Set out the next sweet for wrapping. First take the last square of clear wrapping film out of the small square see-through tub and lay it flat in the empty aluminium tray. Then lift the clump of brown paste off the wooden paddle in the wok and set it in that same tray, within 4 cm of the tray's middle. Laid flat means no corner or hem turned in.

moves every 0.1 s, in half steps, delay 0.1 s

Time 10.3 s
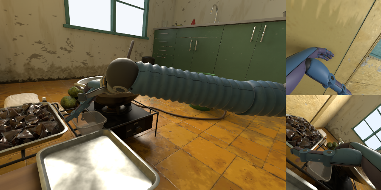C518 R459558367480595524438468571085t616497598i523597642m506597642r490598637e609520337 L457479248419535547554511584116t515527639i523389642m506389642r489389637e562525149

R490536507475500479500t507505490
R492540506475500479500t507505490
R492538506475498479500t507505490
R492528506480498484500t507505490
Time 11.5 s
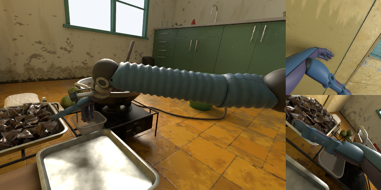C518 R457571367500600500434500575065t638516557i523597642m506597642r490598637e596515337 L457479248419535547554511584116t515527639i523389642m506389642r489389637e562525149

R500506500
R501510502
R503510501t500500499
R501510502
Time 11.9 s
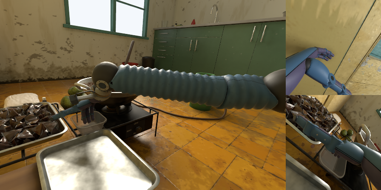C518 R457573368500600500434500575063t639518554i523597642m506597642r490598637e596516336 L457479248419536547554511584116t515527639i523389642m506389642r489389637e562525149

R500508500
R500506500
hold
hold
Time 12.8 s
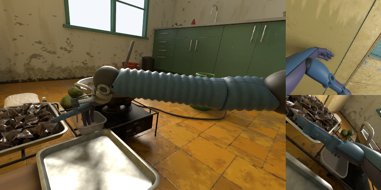C518 R457575368499600500434500575064t639518553i523597642m506597642r490598637e596516335 L457479248419535547554511584116t515527639i523389642m506389642r489389637e562525149

Ri501487500r499487500
Rr500488500
Rr500490500
Rr500490500
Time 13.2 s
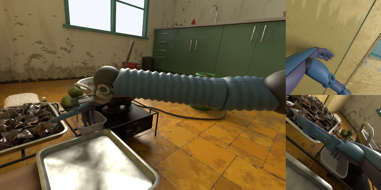C518 R457575368499600500434499575053t639518553i524586642m506586642r489583638e596516335 L457479248419535547554511584116t515527639i523389642m506389642r489389637e562525149

Rr500492500
hold
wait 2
Ri500491500m500492501r500493501
Rm501494503r499494502
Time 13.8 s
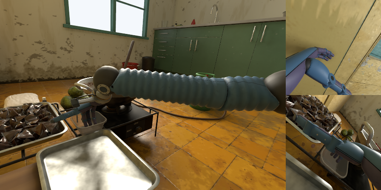C518 R457575368499600500434500575052t639518553i524585642m506586642r489575638e596516335 L457479248419535547554511584116t515527639i523389642m506389642r489389637e562525149

Rm501494502r499494502
Ri500497500m502494502r499494501
Rm502494502r500493500
Rm502494502r500492500
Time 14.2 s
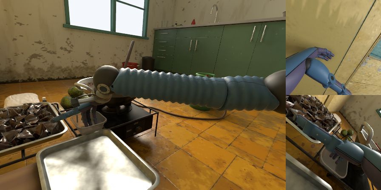C518 R457575368499600500434499575044t639518553i524576642m507577644r488566640e596516336 L457479248419535547554511584116t515527639i523389642m506389642r489389637e562525149

Rm501494502r501492499
Rm499494502r501491499
Rm498494502r501491498
Rm496494502r500493499
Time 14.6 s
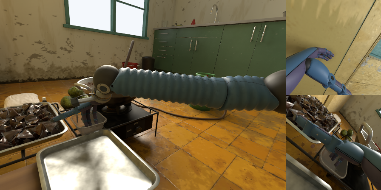C518 R457575368499600500434499575040t639518553i524576642m508571645r489555639e596516336 L457479248419535547554511584116t515527639i523389642m506389642r489389637e562525149

Rm496494501r500496499
Rm497494501
Rm499494501
hold
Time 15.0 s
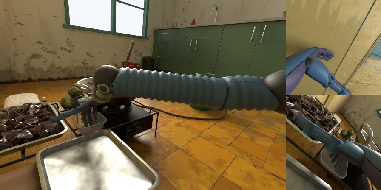C518 R457575368499600500434499575036t639518553i524576642m504562645r489550638e596516336 L457479248419536547554511584116t515527639i523389642m506389642r489389637e562525149

hold
hold
Rm500499501
Rm500498501
Rm499497501
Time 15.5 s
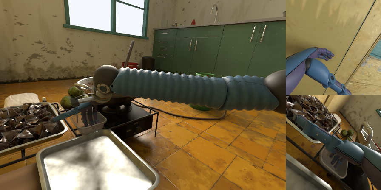C518 R457575368499600500434499575033t639518553i524576642m504557644r489550638e596516336 L457479248419535547554511584116t515527639i523389642m506389642r489389637e562525149

R502500499m499497501
Rm499498501
Rm500498501
Rm500497501
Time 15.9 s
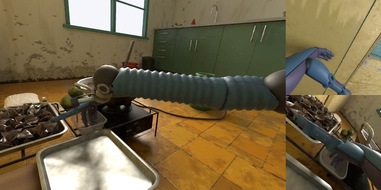C518 R457575368500600500434500575030t639518553i524576642m503551644r489550638e596516336 L457479248419535547554511584116t515527639i523389642m506389642r489389637e562525149

Rm500497500
Ri499495500m501496499
Ri502494501m502498497
Ri503494502m502504499
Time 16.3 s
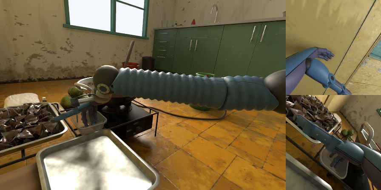C518 R457575368500600500434500575027t639518553i523573642m504546643r489550637e596516336 L457479248419535547554511584116t515527639i523389642m506389642r489389637e562525149

Rm502504499
hold
Ri501500500m500501500
hold
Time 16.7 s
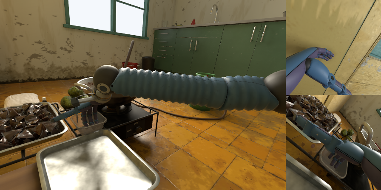C518 R457575368499600500434500575026t639518553i527569644m506550641r489550637e596516336 L457479248419535547554511584116t515527639i523389642m506389642r489389637e562525149

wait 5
Ri501500501
Ri502503501
Ri502506501
Ri501509500
Ri500510500
Ri499510500
hold
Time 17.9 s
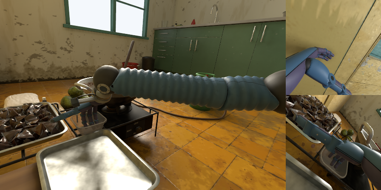C518 R457575368499600500434500575030t639518553i528575643m506551642r489550637e596516336 L457479248419535547554511584116t515527639i523389642m506389642r489389637e562525149

R502498499i499501501
Ri500495501
Ri501494501
Ri502492500
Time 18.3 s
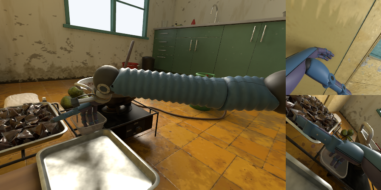C518 R457575368499600500434500575030t639518553i527576644m506551642r489550637e596516336 L457479248419535547554511584116t515527639i523389642m506389642r489389637e562525149

Ri501491500
Ri500491499
R503500501496498505500i499494499
R505498502485496515500i498500499
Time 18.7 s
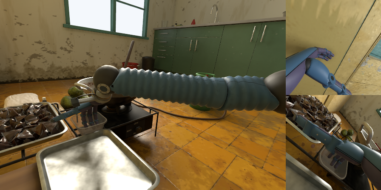C518 R457575368499600500434500575025t639518553i528566643m506551642r489550637e597516336 L457479248419535547554511584116t515527639i523389642m506389642r489389637e562525149

R509496504478494523500i498507499
R510496506476492527500i498509500
R507494505482494521500i499509501m501500501
R504494503490498510500i501502501m501501502
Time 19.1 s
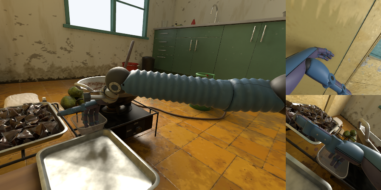C518 R458575368484597485430500572028t639518553i526573643m506550641r489550637e605518338 L457479248419535547554511584116t515527639i523389642m506389642r489389637e562525149

Ri501499500m501501502
Ri501497500
R500498500
Ri496493499m499502500
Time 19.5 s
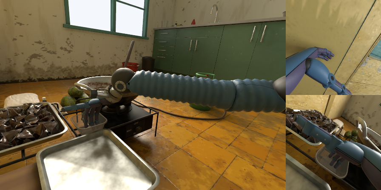C518 R457575368481597482430500571028t639518553i527573643m507550643r489550637e606518338 L457479248419535547554511583116t515527639i523389642m506389642r489389637e562525149

R502498499i500494501m498503500
Ri500494501m498503500
Ri501494501
Ri499493500
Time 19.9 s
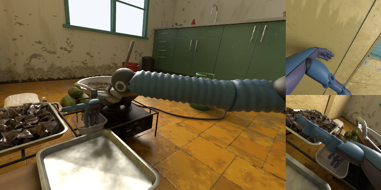C518 R458575368481597482430500571025t639518553i526565644m505551642r489550637e606518338 L457479248419535547554511584116t515527639i523389642m506389642r489389637e562525149

Ri499492499m501501501
Ri498492499m502500502
Ri498492499m502499502
Ri498493499m502499502
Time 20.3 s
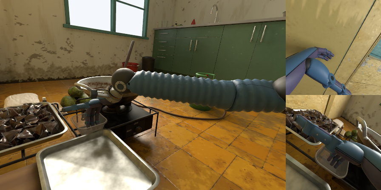C518 R458575368481597482430500571019t639518553i524555643m506550642r489550637e606518338 L457479248419535547554511584116t515527639i523389642m506389642r489389637e562525149

hold
hold
Rm499503500
Rm498504500
Rm498506499
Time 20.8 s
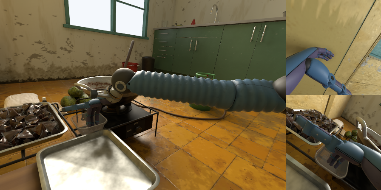C518 R458575368481597482430500571017t639518553i523551642m506550642r489550637e606518338 L457479248419535547554511584116t515527639i523389642m506389642r489389637e562525149

R501496497504500495500m498506500
R499496494510502490500m499504501
R500494491512496489500m500500502
R504494491510486493500m501495501
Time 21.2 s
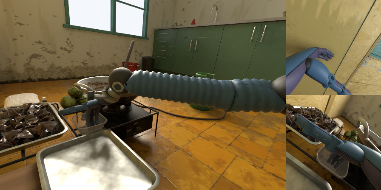C518 R458575368487598487429500571019t639518553i523550642m505555642r489550637e604518338 L457479248419535547554511584116t515527639i523389642m506389642r489389637e562525149

R508496494503478496500m502494501e505484522
R507496496498476501500m502493500e510482527
R506494499496474505500m501495500
R508496498493472504500m501498499
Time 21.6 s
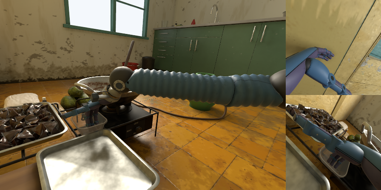C518 R459575366489598486418499558015t639518553i523550642m507546642r489550637e606514343 L457479248419535547554511584116t515527639i523389642m506389642r489389637e562524149

R509496500491472505500m500503499
R507496501488474507500m499507500
R506494503488480507500m499505500
R503488501488492504500m499503501
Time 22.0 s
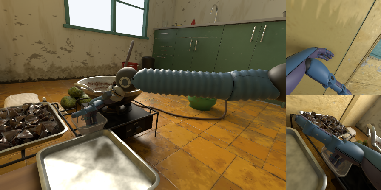C518 R460575366489597477409500542018t639518553i523551642m506551642r489550637e609511349 L457479248419535547554511584116t515527639i523389642m506389642r489389637e562525149

R504484498487502500500
R505478497483508498500m500499501
R509476495481514499500m500499500
R511476494483522502500
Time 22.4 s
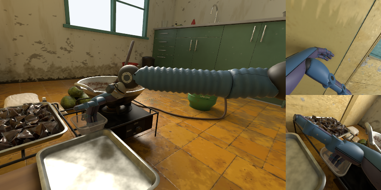C518 R461571365488593466411505546018t639518553i523551642m506551643r489550637e609511349 L457479248419535547554511583116t515527639i523389642m506389642r489389637e562524149

R510476493487528505500
R509476491491532509500
R510478490493528513500
R511480492494522514500
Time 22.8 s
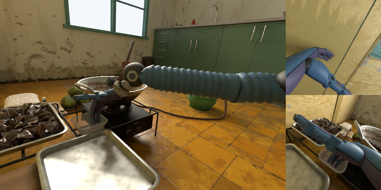C518 R463567363475589463423505563017t639518553i523551642m506551642r489550637e616516345 L457479248419535547554511584116t515527639i523389642m506389642r489389637e562525149

R508480494498514513500
R506486494499506510500
R504490498
R502494499499500503500
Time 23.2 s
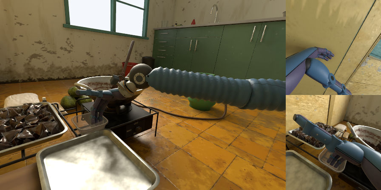C518 R464565363466587463427501568017t639518553i523551642m506551642r489550637e620519342 L457479248419535547554511584116t515527639i523389642m506389642r489389637e562525149

R499494498501500502500
hold
hold
hold
R502496499t498499511
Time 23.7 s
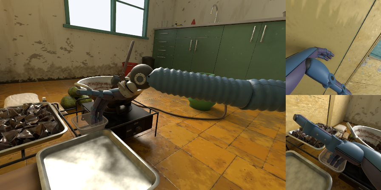C518 R464565362466587463427500568017t639518553i523551642m506551642r489550637e620519342 L457479248419535547554511584116t515527639i523389642m506389642r489389637e562525149

Rt498498513
Rt497498513
Rt496498513
Rt495498513
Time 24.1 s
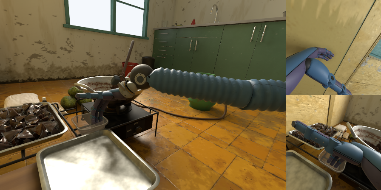C518 R464565362466587463427500568020t637516567i523551642m506551642r489550637e620519342 L457479248419535547554511584116t515527639i523389642m506389642r489389637e562525149

Rt495498513
Rt494498512
Rt493498512
Rt492499511
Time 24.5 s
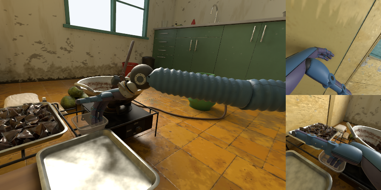C518 R464565362466587463427500568023t630512584i523551642m506551642r489550637e620519342 L457479248419535547554511584116t515527639i523389642m506389642r489389637e562525149

Rt492501512
Rt491504513
Rt492503512
Rt492499510
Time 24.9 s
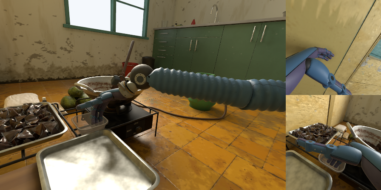C518 R464565362466587463427500568022t619514600i523551642m506551642r489550637e620519342 L457479248419535547554511584116t515527639i523389642m506389642r489389637e562525149

Rt491500510
Rt490500509
Rt489503509
Rt489504509
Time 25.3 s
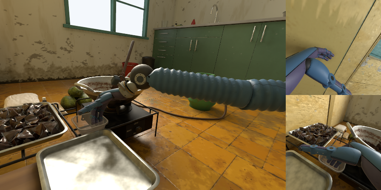C518 R464565362466587463427500568022t608513612i523551642m506551642r489550637e620519342 L457479248419535547554511584116t515527639i523389642m506389642r489389637e562525149

Rt488506508
Rt488507508
Rt488507507
Rt488507506
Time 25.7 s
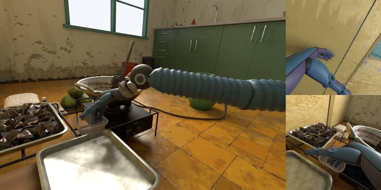C518 R464565362466587463427500568016t593520623i523551642m506551642r489550637e620519342 L457479248419535547554511584116t515527639i523389642m506389642r489389637e562525149

Rt489504506
Rt489502506
Rt490500505
Rt490499505
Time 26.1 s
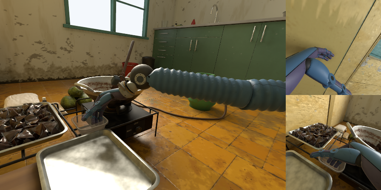C518 R464565362466587463427500568011t578525631i523551642m506551642r489550637e620519342 L457479248419535547554511584116t515527639i523389642m506389642r489389637e562525149

Rt490499505
Rt490502504
Rt489502504
Rt489502504
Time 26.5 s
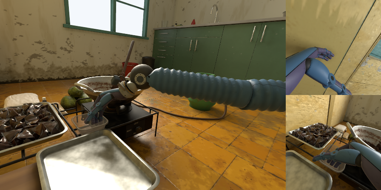C518 R464565362466587463427500568011t565525637i523551642m506551642r489550637e620519342 L457479248419535547554511584116t515527639i523389642m506389642r489389637e562525149

Rt489500503
Rt489500503
Rt489500503
Rt489500502
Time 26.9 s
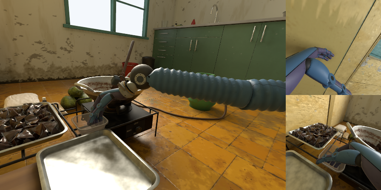C518 R464565362466587463427500568010t551526641i523551642m506551642r489550637e620519342 L457479248419535547554511584116t515527639i523389642m506389642r489389637e562525149

Rt489500502
Rt489500502
Rt489500501
Rt489500501
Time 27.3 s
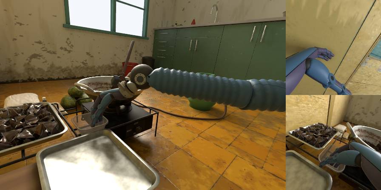C518 R464565362466587463427500568009t536526644i523551642m506551642r489550637e620519342 L457479248419535547554511584116t515527639i523389642m506389642r489389637e562525149

Rt489501500
Rt490501500
hold
R500494500502500499500
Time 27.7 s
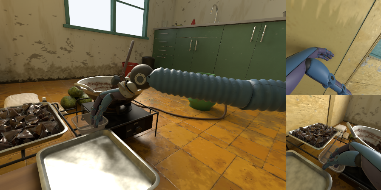C518 R464565362466587463427500568008t523528644i523551642m506551642r489550637e620519342 L457479248419535547554511584116t515527639i523389642m506389642r489389637e562525149

R499494503506502494500
R497492504513506486500
R496492505519508481500
R495492503523510476500
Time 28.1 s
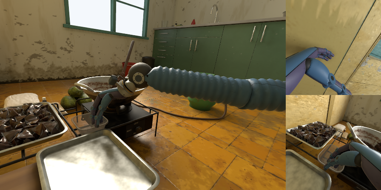C518 R463565363471591470428500570008t521528644i523551642m506551642r489550637e617519342 L457479248419535547554511584116t515527639i523389642m506389642r489389637e562525149

R495492503527510474500
R493490504523508476500
R491492505517506482500
R492494506509504488500
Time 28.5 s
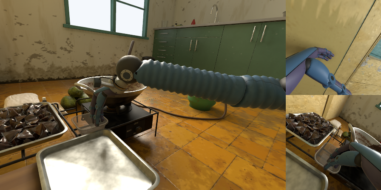C518 R463564366486598487433500574008t521528644i523551642m506551642r489550637e609517341 L457479248419535547554511584116t515527639i523389642m506389642r489389637e562525149

R493496508506502494500
R494496506
R496496505
R496496505
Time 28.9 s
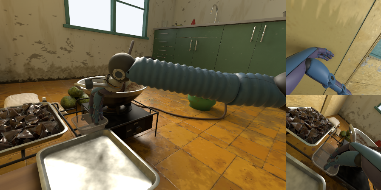C518 R461565367489599491434500575008t521528644i523551642m506551642r489550637e606516341 L457479248419535547554511584116t515527639i523389642m506389642r489389637e562525149

R497498504
hold
hold
R500494500
